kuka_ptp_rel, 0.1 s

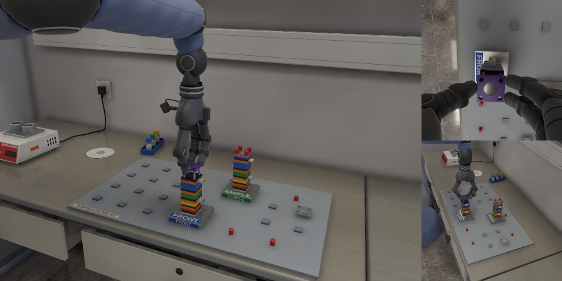R joints 125 73 -128 110 -83 7 101, 626 -581 181, 0 0 -100, 92 40 0, 40, tips 0 -33 177, 15 29 178, -15 30 178. Torso joints 671. Base. Camera 77 -1228 552, 65 68 -34, 73 -68 2

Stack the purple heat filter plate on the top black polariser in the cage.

PTP_REL {A1 -0.20, A2 0.08, A3 -0.02, A4 0.05, A5 0.17, A6 -0.17, A7 0.00}
GRIP(25.1)
